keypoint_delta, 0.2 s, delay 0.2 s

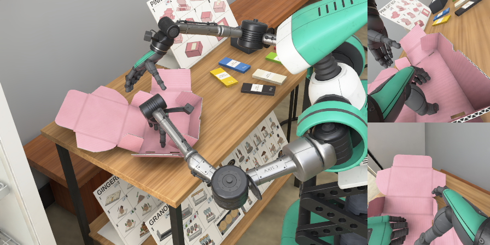R -183 931 1367, 5 85 -53, -89 28 36, 96, tips 15 -22 117, 21 119 114, 4 123 113, -12 125 109, -30 121 89. L -127 1024 1238, -2 100 0, 0 0 -100, 64, tips 14 -6 124, 21 -86 125, 4 -85 125, -12 -86 121, -28 -88 109. Base. Camera 1040, -4 62 79, 100 6 0

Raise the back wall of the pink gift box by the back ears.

R494534500501501501501501500t500492496i500504498m500502500r500500499l500501500 L497523498502500503502501494t501496500i500501500m500500501r500500500l500500500 B500500500
